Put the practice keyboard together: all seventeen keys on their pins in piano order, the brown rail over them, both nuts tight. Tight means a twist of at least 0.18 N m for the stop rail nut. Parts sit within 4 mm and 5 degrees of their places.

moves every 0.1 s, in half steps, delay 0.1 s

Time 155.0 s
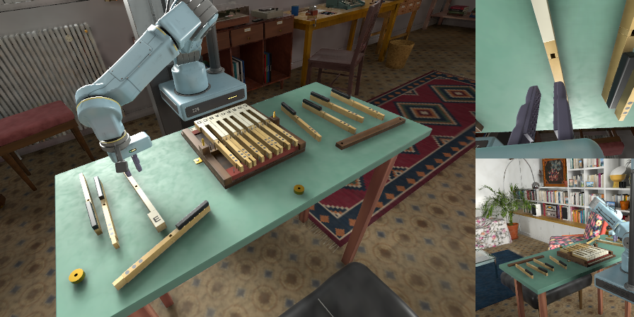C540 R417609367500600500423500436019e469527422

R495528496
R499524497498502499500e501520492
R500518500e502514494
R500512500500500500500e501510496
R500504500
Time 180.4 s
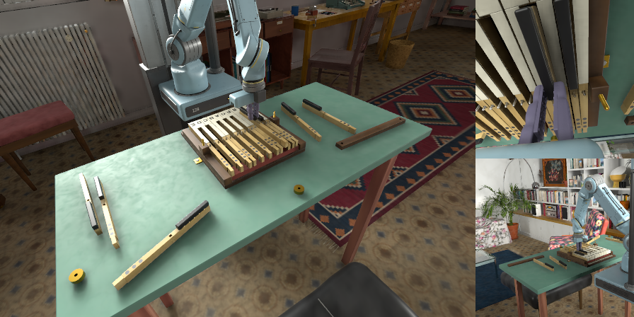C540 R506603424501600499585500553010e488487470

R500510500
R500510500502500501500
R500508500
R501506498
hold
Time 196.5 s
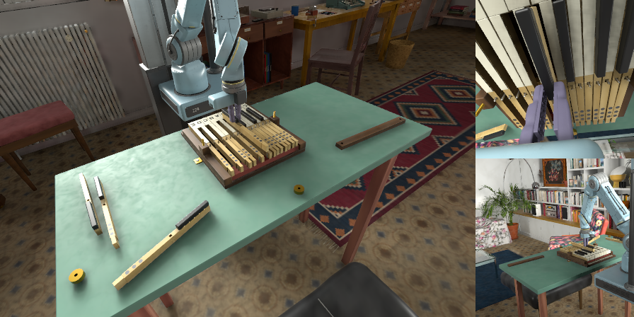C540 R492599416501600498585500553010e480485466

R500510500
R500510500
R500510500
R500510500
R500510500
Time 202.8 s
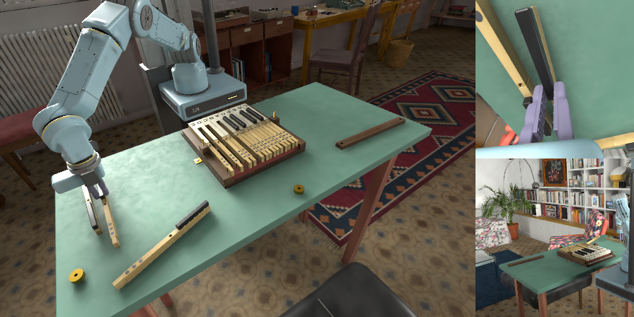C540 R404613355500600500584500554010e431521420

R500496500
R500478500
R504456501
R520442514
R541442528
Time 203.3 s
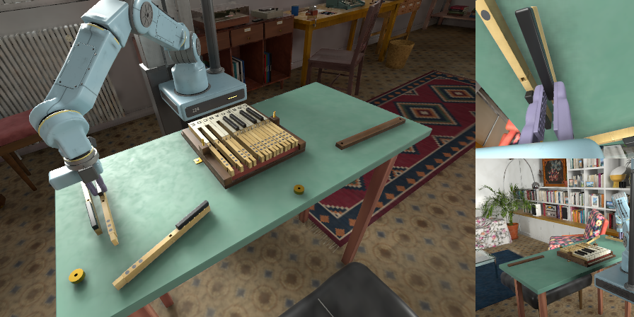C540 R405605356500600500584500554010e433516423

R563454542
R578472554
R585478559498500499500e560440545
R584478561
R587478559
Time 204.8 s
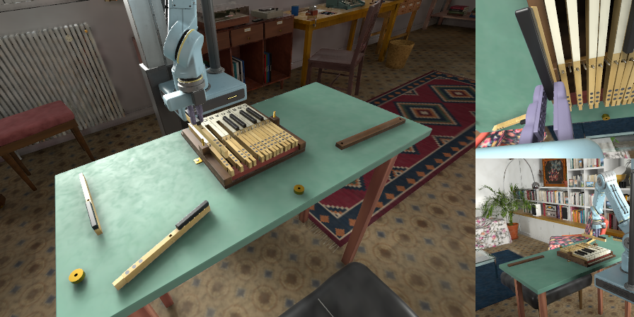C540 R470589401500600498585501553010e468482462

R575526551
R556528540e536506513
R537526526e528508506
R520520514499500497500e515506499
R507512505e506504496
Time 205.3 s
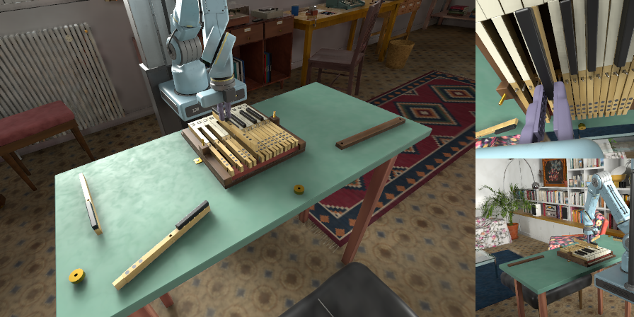C540 R486595412501600498585501553010e476483466

R500506500e501502496
Re501502498
hold
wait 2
R501502498
R501506498
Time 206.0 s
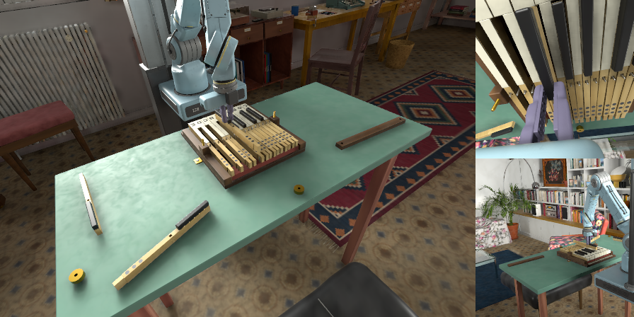C540 R486597412502600498585500553010e477484465

R500510500
R500510500
R500510500
R500510500
R500512500
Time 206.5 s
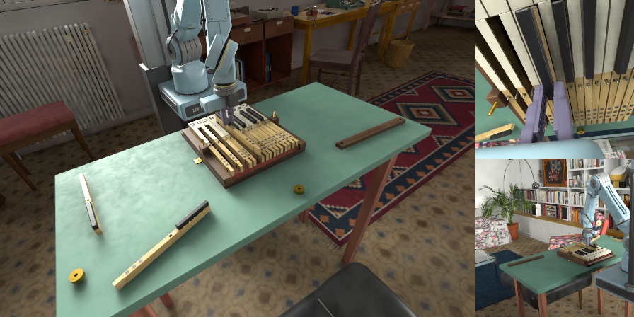C540 R486599412501600497585500553010e477485463

R500512500
R500510500
R500508500502500501500
R500510500
R500512500502500501500
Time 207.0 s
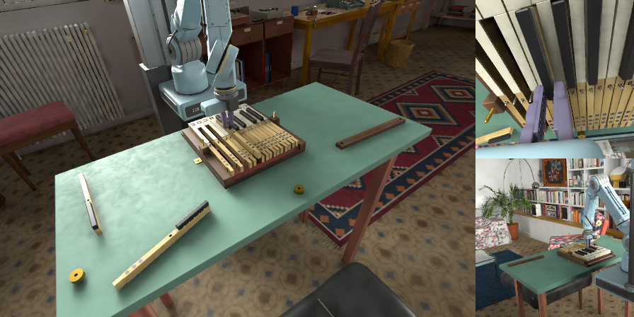C540 R486602412501600498585500553010e478487461

R500510500502500501500
R500508500501500503500
R500508500
R500508500
R500506500
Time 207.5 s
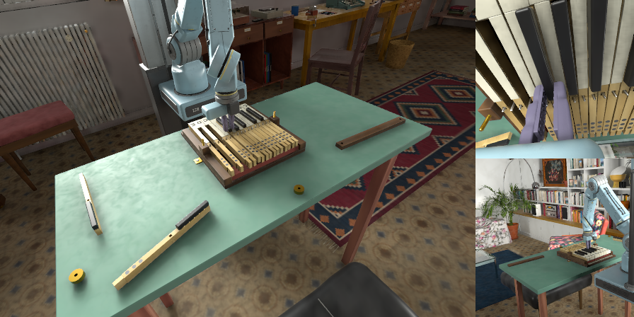C540 R486605412500600499585501553010e480488459

hold
hold
R500500500502500501510
R500500500502500501506
hold
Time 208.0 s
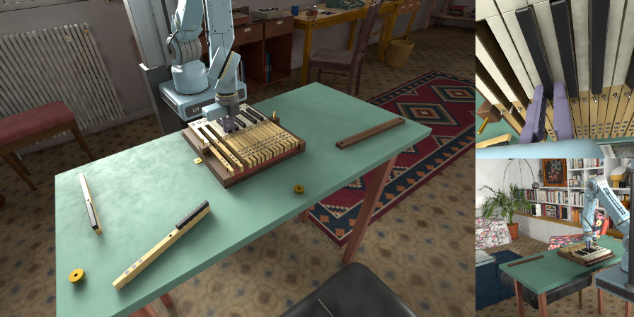C540 R486606412499600500585500553017e480489459

hold
R500498500
R500480500500502500500
R495460496498508499500
R477456481498526499500
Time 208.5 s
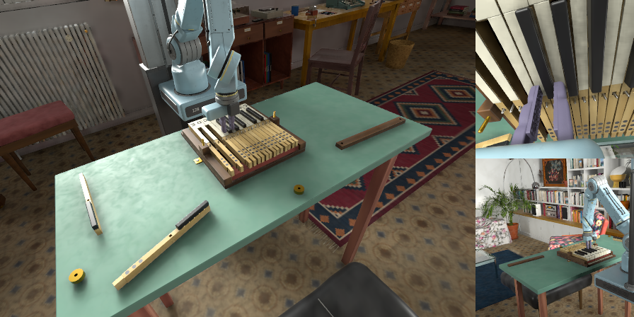C540 R486601412500600500586501551016e479486462

R455466465500546500500
R444476456500560500500
R438480454500564500500
R438484454500566500500
R438488454500566500500
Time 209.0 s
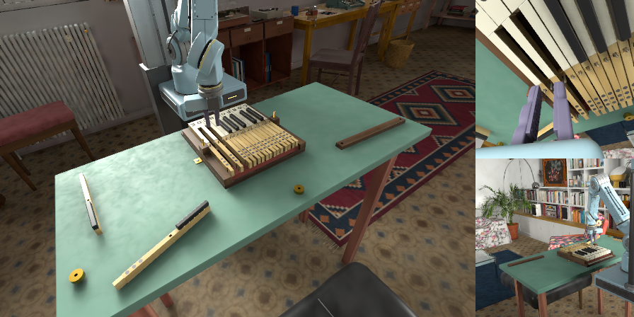C540 R471594401500600500600500499016e476487459

R440492455499564502500
R439498452499564502500
R439508452500564500500
R438512454500566500500
R438514454500566500500
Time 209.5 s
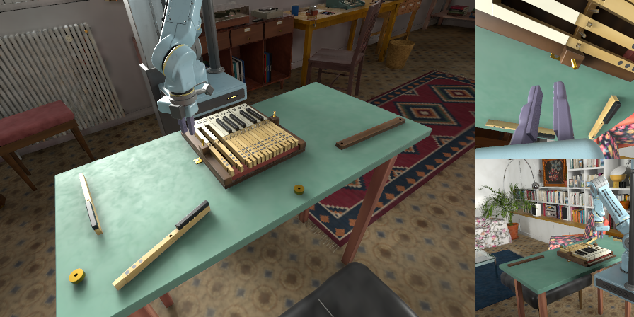C540 R456594390500600500585500447016e475494449

R438516454500564500500
R438516454500564500500
R438516454497566501500
R438516454497566501500e494552451
R440516455500564500500e490556452
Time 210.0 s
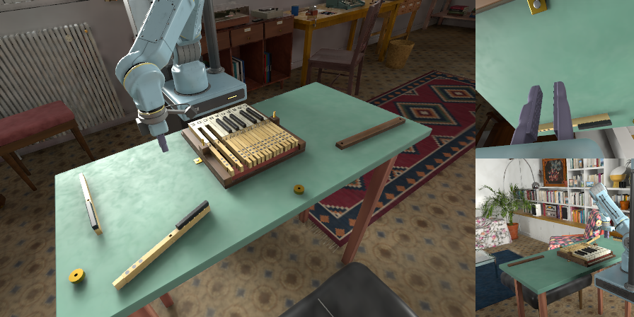C540 R440598377500600500538500408016e474506436

R438516454500564500500e482558451
R436516453500564500500
R438516454500564500500
R438516454499566502500
R438516454497566501500
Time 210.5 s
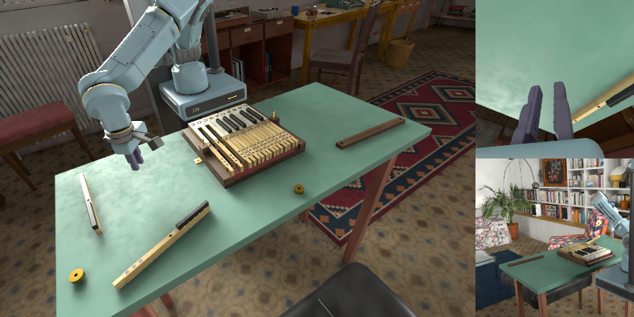C540 R423602364500600501478500403016e467522423

R438516454498564499500
R440516455500562500500
R445514459499558502500
R457512467497548501500
R466510477498534499500
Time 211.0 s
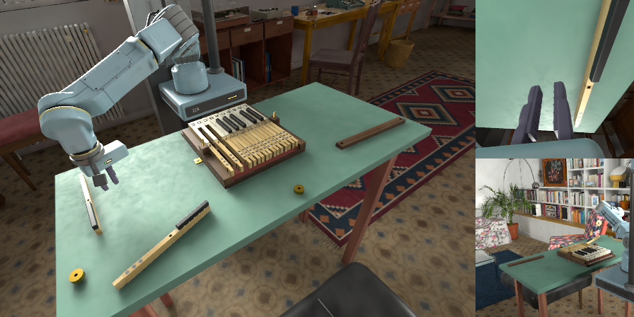C540 R407606352499600500428500431016e455537414

R480506486500520500500
R490504492500510500500
hold
R498500499
R498500499500500500500
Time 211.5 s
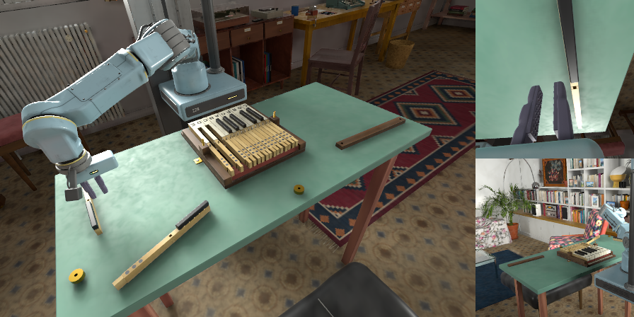C540 R403607349500600500419500441016e451540413

hold
R498500499
R490500492
R483500483500502500500
R475506476
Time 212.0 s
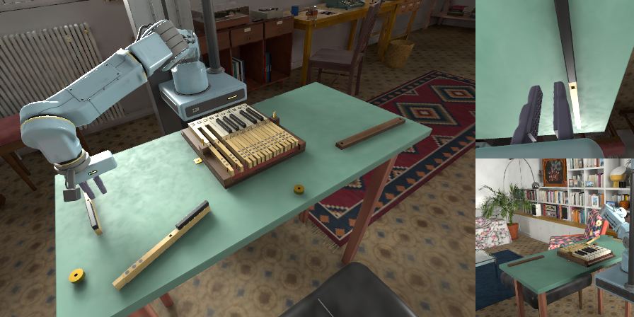C540 R401607348500600500419500441016e448542412

R475510476
R483518483
R494524493
R499520497
R500512500
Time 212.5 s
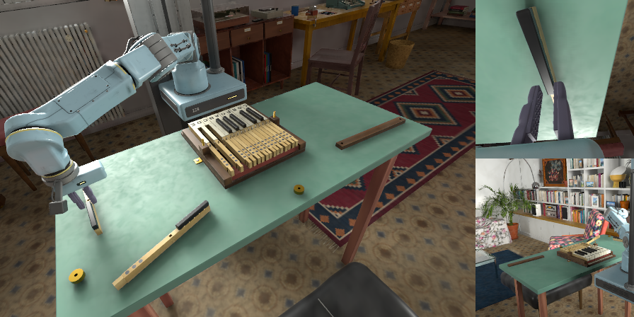C540 R397612344500600500419500442016e442548411

hold
R500502500500500500484
hold
hold
hold
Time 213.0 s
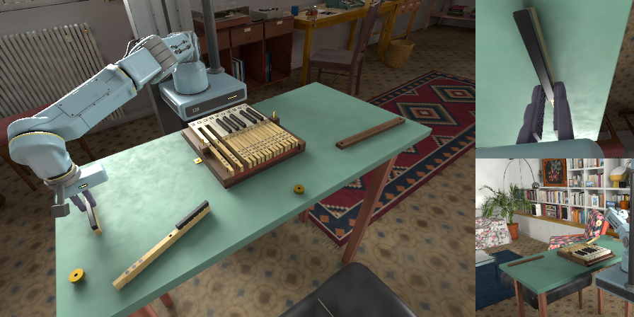C540 R397613344500600500418500442011e442548411

hold
hold
R500496500
R500476500
R504456501500498500500
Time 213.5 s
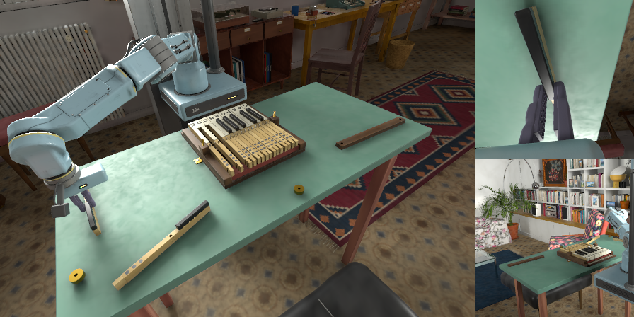C540 R397611344500600500418500442010e442547411

R519444513500482500500
R535446528500462500500e549442518
R550460538500446500500
R556476544502436501500
R561486548502432501500
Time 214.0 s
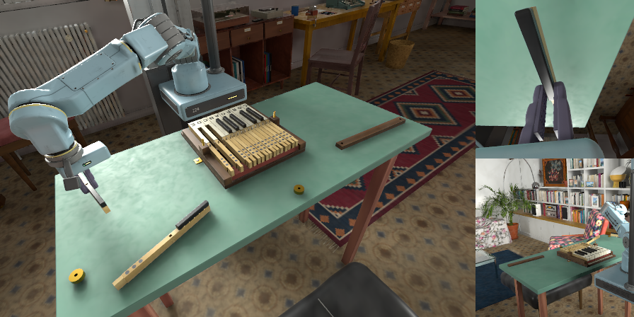C540 R405600350500600499440499420010e454531416

R562486551502432501500
R561486548502434501500
R561486548502432501500
R563486549502432501500
R563486549500432500500e536444547
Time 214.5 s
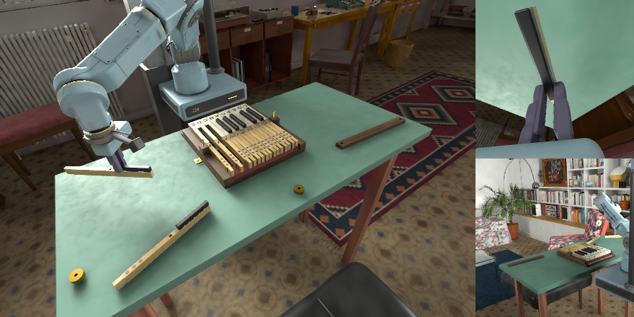C540 R424596365499600500506500400010e465514428

R561486548500432500500
R561486548501434503500
R561484548499434502500
R561486548500432500500
R559486547500432500500
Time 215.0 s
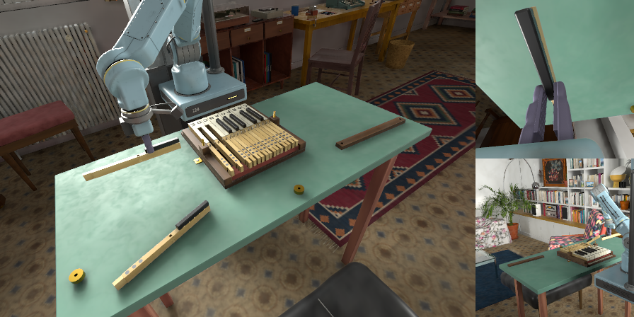C540 R439593377499600498560499420010e471499441

R562486546502434501500
R564486547502434501500
R562486546500434500500
R561486548498432499500
R561486548500434500500
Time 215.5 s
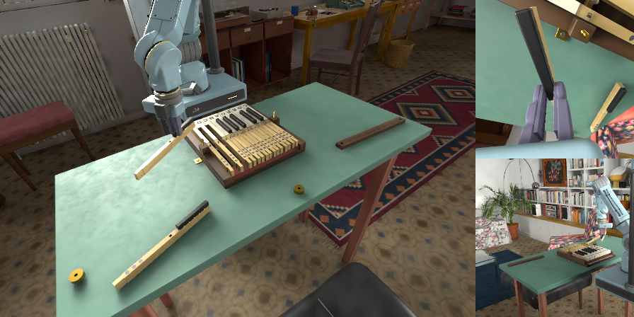C540 R456589389499600498596500471010e471488455

R561492548500434500500
R559498547500434500500
R558510547500436500500
R556522544500438500500
R545534534501452498500e512502502
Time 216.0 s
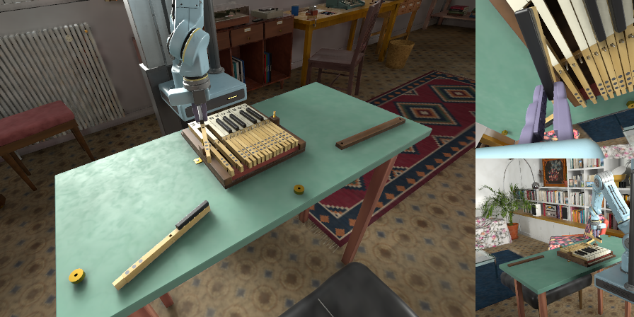C540 R472589402500600498594501533010e471483463

R530536524501468498500
R515528512500484500500
R505516504
R500506500498500499500
hold
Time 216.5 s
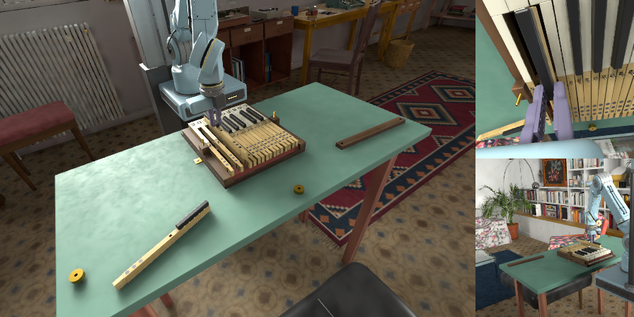C540 R478596407501600498585500552010e473484461

hold
hold
hold
R500502500
R500506500500498500500
R500508500
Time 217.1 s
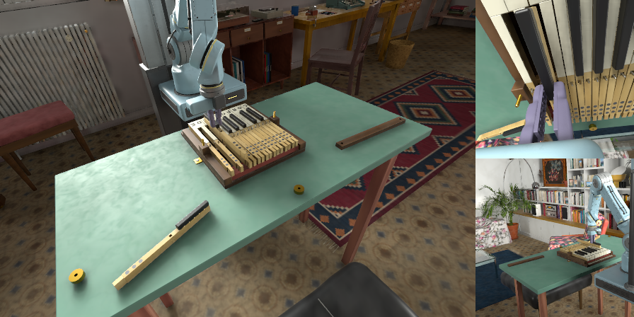C540 R477597407501600498585500553010e473485461

R500510500
R500510500
R500510500
R500510500
R500512500
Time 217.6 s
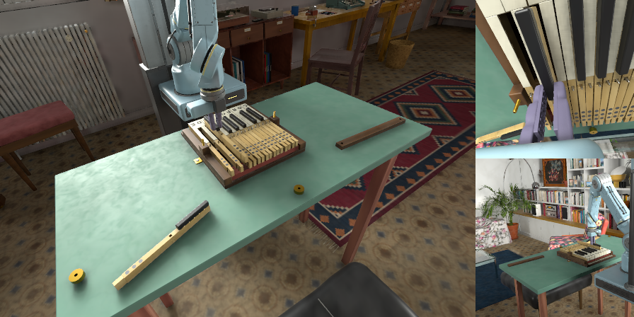C540 R477600407501600498585500553010e473486459

R500510500
R500510500
R500510500
R500510500502500501500
R500510500
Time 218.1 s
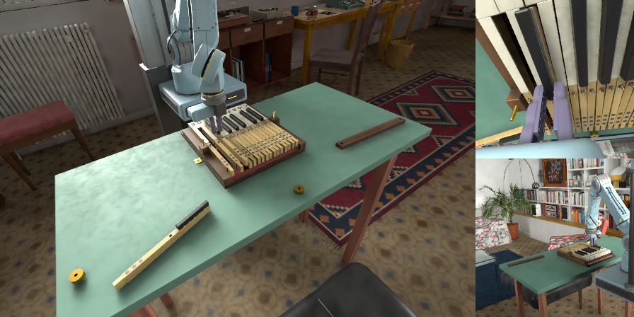C540 R477603407501600498585500553010e474487457

R501510498502500501500
R500508500502500501500
R500508500
R500508500
R500508500
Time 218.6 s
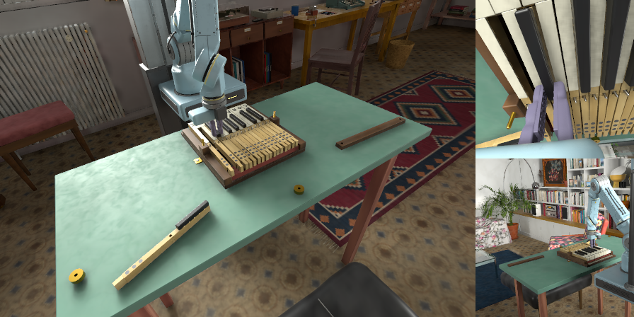C540 R477605407500600499585500553010e475489455

hold
hold
R502502501502500501510
R500502500502500501506
hold
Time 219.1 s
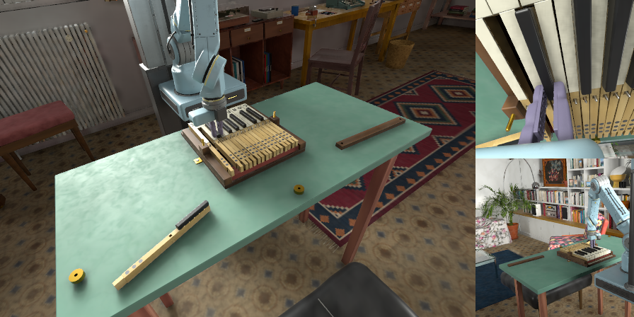C540 R477606407500600500585500553016e475489455

hold
R500498500
R503482499
R501462496500502500500
R496446475498514499500
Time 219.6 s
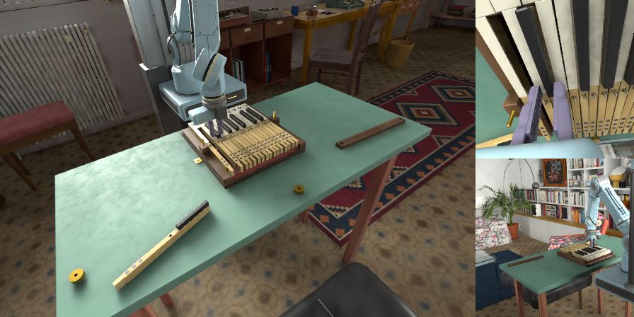C540 R478600406500600500586500552016e474488457

R488444446496526499500
R481462423494536498500
R477484406491544497500
R474504401490548498500
R473514399490548498500
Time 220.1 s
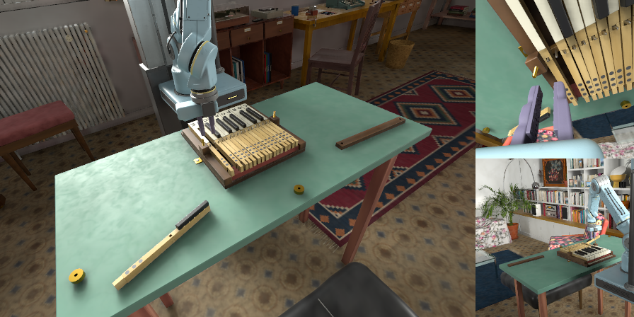C540 R472594386501600493598500520016e474491452

R474522401490546498500
R472524402489546500500
R472526402489546500500
R472526401489546502500
R472526402489548502500
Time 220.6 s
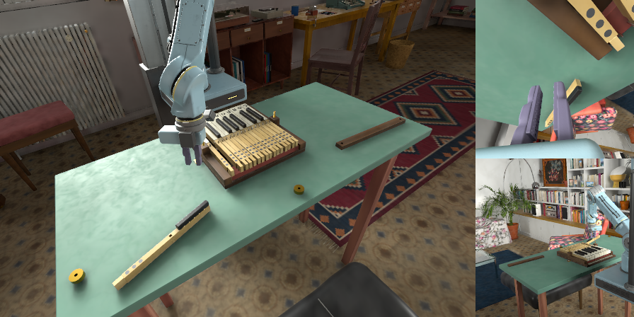C540 R465600359496599484597500477016e478509436

R475526406490546503500
R474524408490544505500
R473522411492542505500
R479518430492534504500
R484516450495524502500
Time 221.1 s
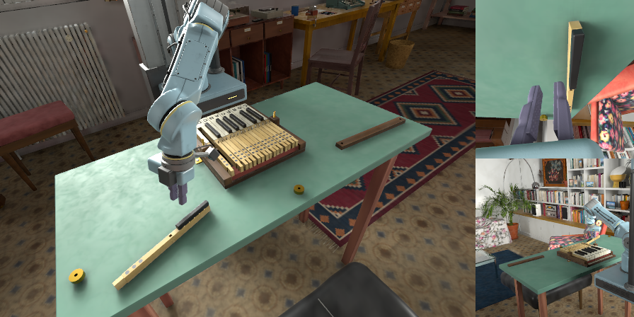C540 R458606334485597480579500439016e477533422

R491508471497514501500
R495506485497508501500
hold
R501500498
hold
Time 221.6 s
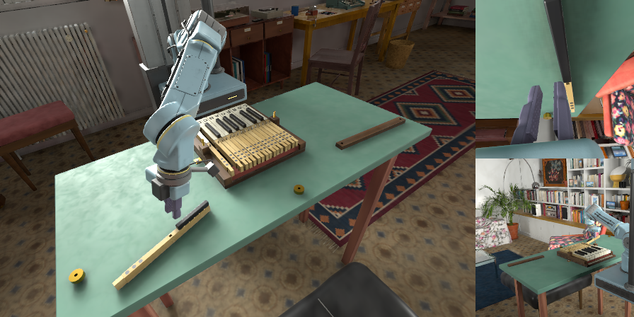C540 R457607331483597480576500435016e475538420

hold
R509502493
R518504485500502500500
R521510484
R518514485
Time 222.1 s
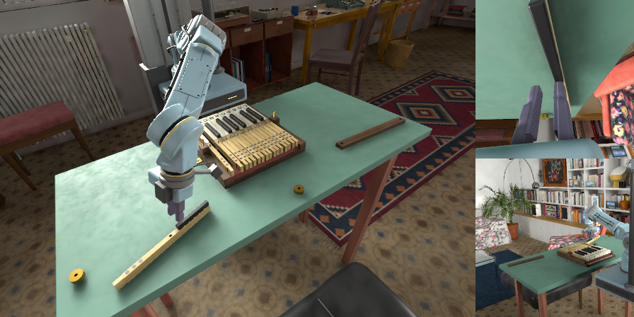C540 R460608329483597480576500435016e475542418

R512518491
R503520497
R500516500
R500510500
R500504500
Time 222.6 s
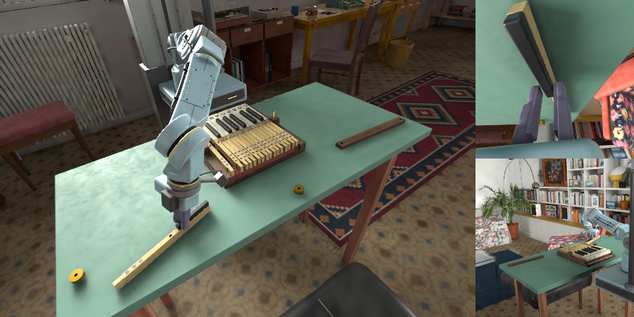C540 R462612327483597480576500435016e474546417

R500500500500500500484
hold
hold
hold
hold
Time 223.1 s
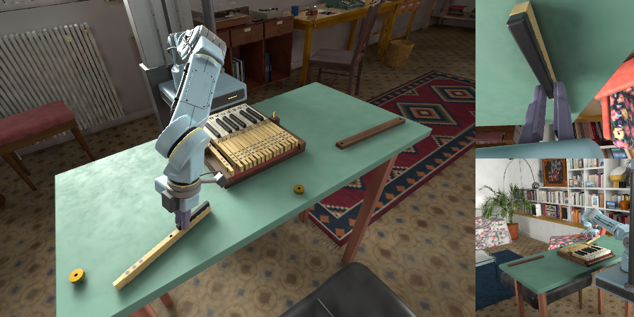C540 R462612327483597480576500435010e474546417

hold
R500496500
R500478500
R501456503500498500500
R503438522500488500500e521440525
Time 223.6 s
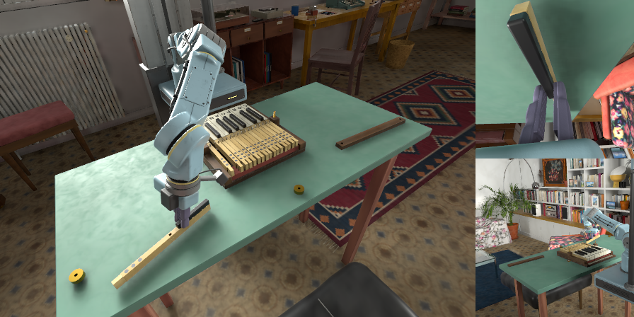C540 R462608328483597480576500435010e474544418

R506436547500478500500
R509446567500468500500
R510460578499462502500
R511468585499460502500
R514466595500456500500
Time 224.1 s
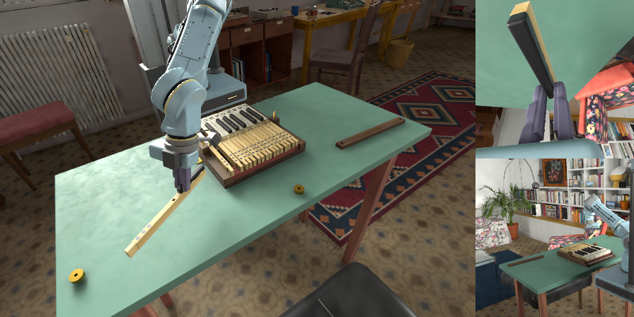C540 R464595345490596475592500460010e481516433

R514462603500450500500
R513462605500450500500
R513472605500450500500
R514484607500450500500
R515494610500448500500
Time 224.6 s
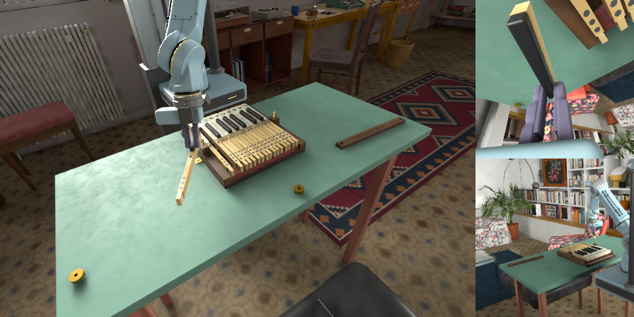C540 R468587374502596472600500507010e472490453

R513500609500448500500
R513506605500450500500
R512512600500452500500
R511526581500462500500
R506540547501478498500
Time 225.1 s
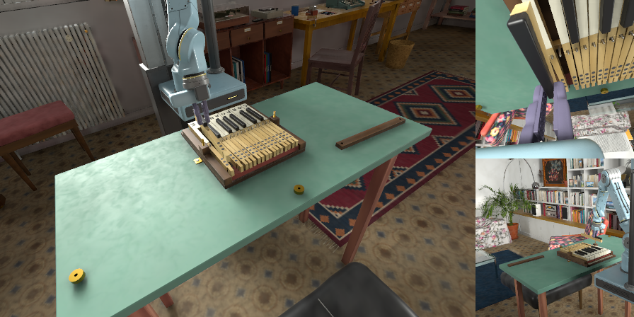C540 R471590401513596475587501549010e459478464

R504540518
R500526506500498500500
R499510502
R500502500
hold
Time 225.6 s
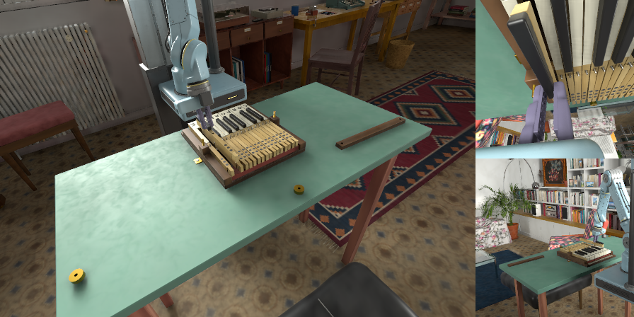C540 R471596403515596476585500553010e457480460

hold
R500502500
R500504500501500498500
R498506499
R498508499
R500510500
R500510500
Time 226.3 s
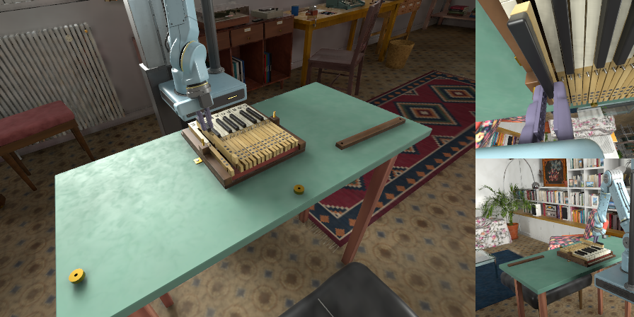C540 R471598403515596476585499553010e456481459

R500510500
R500510500
R500510500
R500510500
R500510500
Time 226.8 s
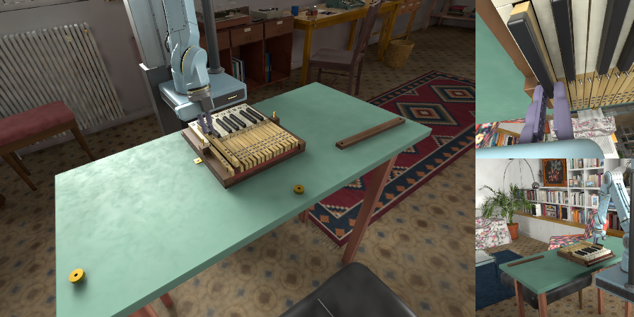C540 R471601403515596476585500553010e455482456

R500510500502500501500
R500510500
R503510499501500503500
R500510500
R500510500502498501500
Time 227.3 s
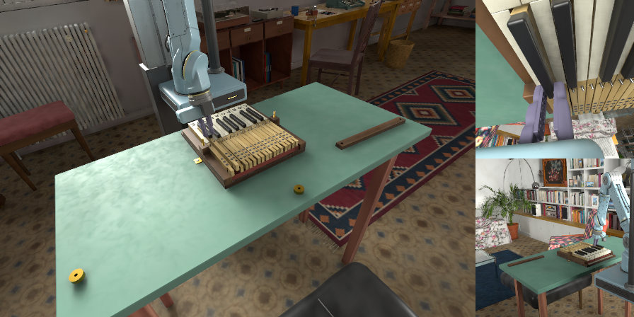C540 R471603403514596477585500552010e456484454

R500508500
R501508498500500500500
hold
R500502500
hold
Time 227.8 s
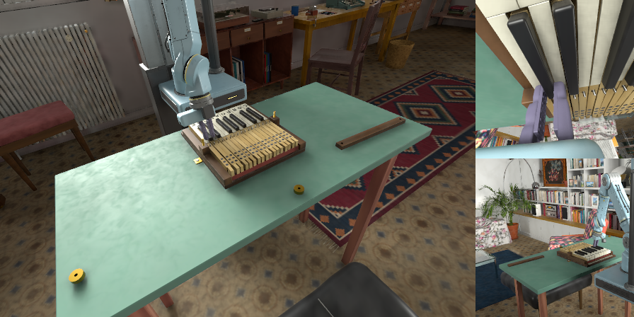C540 R471605403514597478585500553010e456485452

hold
R500500500500500500510
R500500500500500500506
hold
hold
R502492501
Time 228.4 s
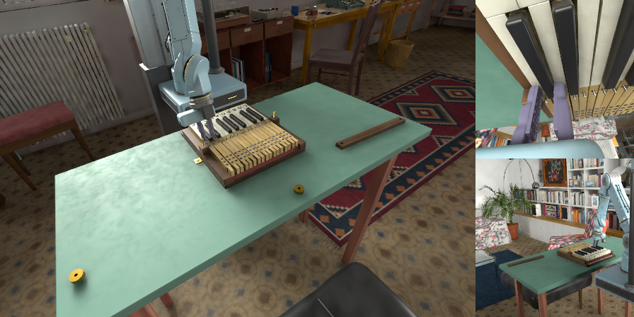C540 R471605403514596478585500553016e456485452

R504472501
R515454501502494501515
R540446502504484501500e541480545
R567456503503474503500
R592482504504464506500
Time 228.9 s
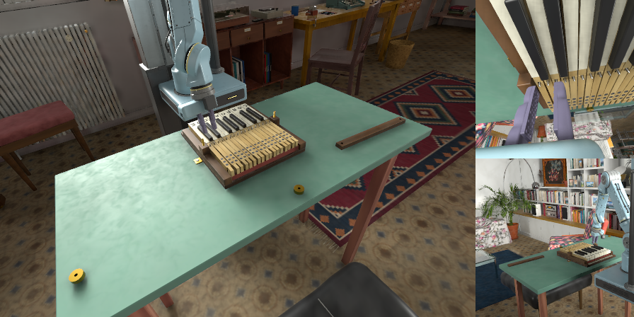C540 R478596403515597480580499560031e463481461

R603502504506458507500
R607512505507456505500
R607510505505456504500
R609510506502456505500
R607510505502458505500
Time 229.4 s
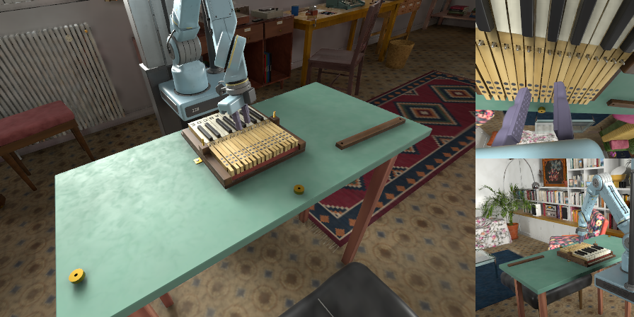C540 R506596405515598491551500586031e478487460

R605510504504458506500
R606510502502458507500
R607510503502456507500
R607508505502456507500
R603510504500458506500
